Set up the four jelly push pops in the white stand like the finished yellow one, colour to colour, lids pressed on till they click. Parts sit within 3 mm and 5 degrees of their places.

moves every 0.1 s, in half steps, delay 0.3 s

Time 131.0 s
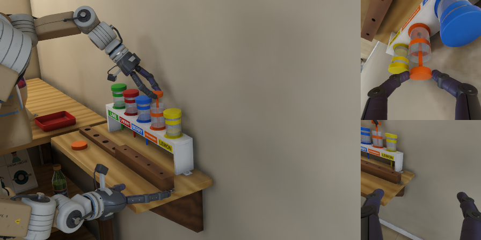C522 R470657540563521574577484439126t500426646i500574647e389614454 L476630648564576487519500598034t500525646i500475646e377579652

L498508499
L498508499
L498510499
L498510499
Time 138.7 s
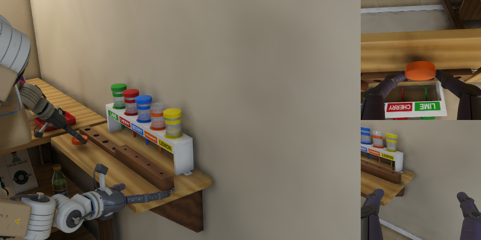C522 R470657541564521574577484439126t500426646i500574647e390614454 L409672671553578534446500584049t500533646i500467646e318594651

L567432443500528500500
L569436444500530500500
L571436443498532499500
L572438445498532499500
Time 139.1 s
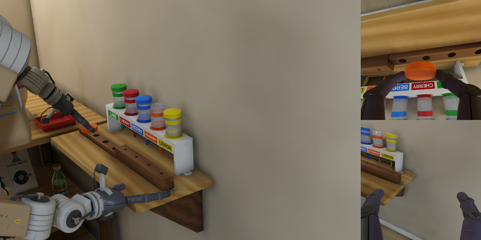C522 R470657541564521574577484438126t500426646i500574647e390614454 L421658661558577525461499592049t500533646i500467646e325592655

L576438447499532502500
L577442454499532502500
L583442461500532500500
L586446470500530500500
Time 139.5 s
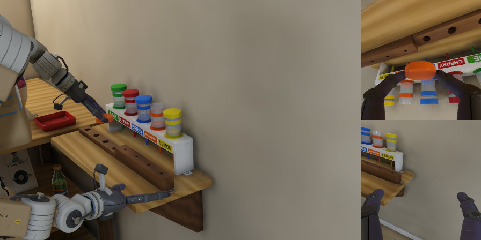C522 R470657541564521574577484438126t500426646i500574647e389614454 L437646650562577511482500598049t500532646i500467646e339592657

L591452483500528500500
L594460498500524500500
L594470513500522500500
L583482519502518501500
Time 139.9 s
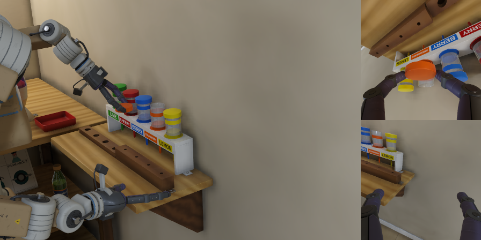C522 R470657540564521574577484438126t500426646i500574647e389614454 L455635644563577497504500600049t500532646i500467646e358588656

L564494518503512499500
L542502513501506498500
L523510507
L509510504
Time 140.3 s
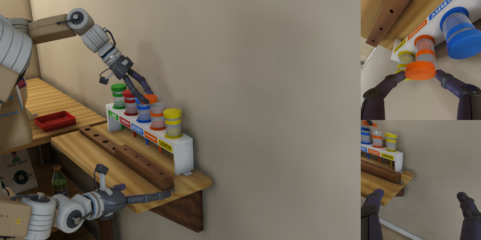C522 R470657540564521574577484438126t500426646i500574647e389614454 L473632646562578489518500598049t500532646i500467646e375580652

L500506500
hold
hold
hold
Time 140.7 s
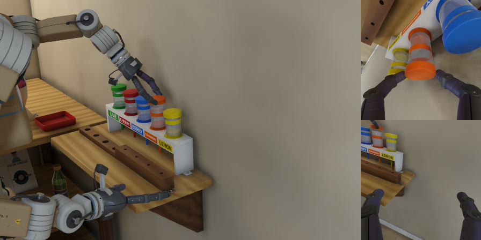C522 R470657540564521574577484439126t500426646i500574647e389614454 L476634648562577488519500598049t500532646i500467646e379580651

hold
L498496499500502500500
L496498498
hold
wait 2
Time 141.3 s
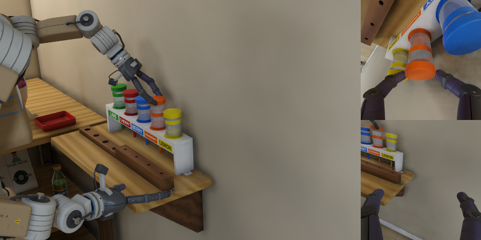C522 R470657540563521574577484439126t500426646i500574647e389614454 L476634648562577488519500598049t500532646i500467646e379580651

hold
L501498498
L503502499
L501506498
L499508497
L496510498
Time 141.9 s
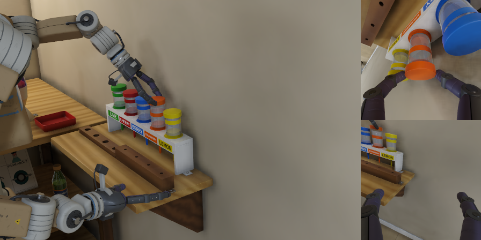C522 R470657540564521574577484439126t500426646i500574647e389614454 L476634648562577488519500598049t500532646i500467646e379580650

L498508499
L498508499
L499506497
hold
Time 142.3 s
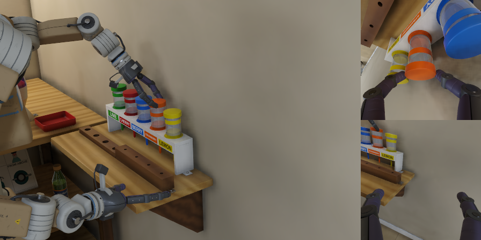C522 R470657540564521574577484439126t500426646i500574647e389614454 L476637648562577488519500598049t500532646i500467646e379581650

L498500499
hold
hold
Lt500492498i500513497
